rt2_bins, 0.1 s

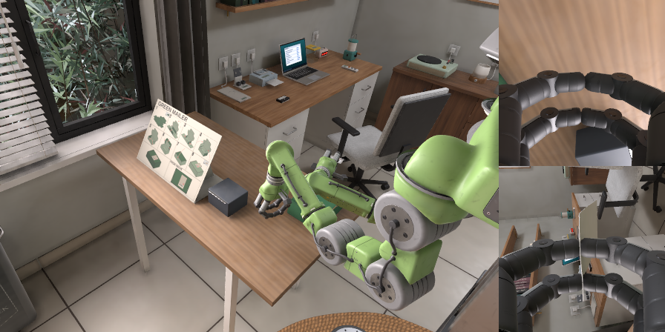R 556 -283 170, 35 -92 -17, -6 16 -98, 0, tips 18 -7 130, 18 5 130, -18 6 130, -18 -6 130. L 503 116 140, 0 0 -100, 27 96 0, 0, tips 18 8 130, 18 -5 130, -18 -7 130, -18 6 130. Base. Camera -33 739 953, 58 -55 -60, -65 -76 7

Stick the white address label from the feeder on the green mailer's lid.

0 128 128 128 128 128 128 255 128 128 128 128 128 128 128 128 128 128 128 128 128 128 128 128 128 128 255 128 128 128 128 128 128 128 128 128 128 128 128 128 106 130
